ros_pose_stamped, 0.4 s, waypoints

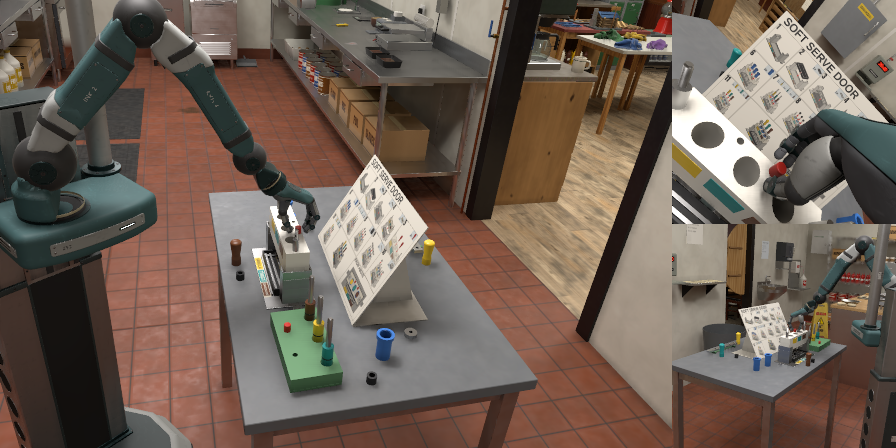R 314 472 1013, 2 5 -100, 50 86 5, 25, tips 15 26 125, 21 67 125, 4 66 126. Base. Camera 1157 -431 1714, -55 68 -49, 75 65 7
pose: {position: {x: 0.3143, y: 0.4716, z: 1.0125}, orientation: {x: 0.261, y: 0.965, z: 0.026, w: 0.005}}
gripper: {position: 0.0252}
thumb: {thumb_x: 0.0148, thumb_y: 0.0264, thumb_z: 0.1245}
index: {index_x: 0.0210, index_y: 0.0670, index_z: 0.1254}
middle: {middle_x: 0.0037, middle_y: 0.0661, middle_z: 0.1256}
base: {forward: 0.0000, left: 0.0000, turn_left: 0.000}

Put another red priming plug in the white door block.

pose: {position: {x: 0.3143, y: 0.4716, z: 1.0165}, orientation: {x: 0.259, y: 0.966, z: 0.026, w: 0.004}}
gripper: {position: 0.0332}
thumb: {thumb_x: 0.0148, thumb_y: 0.0222, thumb_z: 0.1244}
index: {index_x: 0.0210, index_y: 0.0702, index_z: 0.1254}
middle: {middle_x: 0.0038, middle_y: 0.0717, middle_z: 0.1256}
base: {forward: -0.0005, left: 0.0000, turn_left: 0.001}
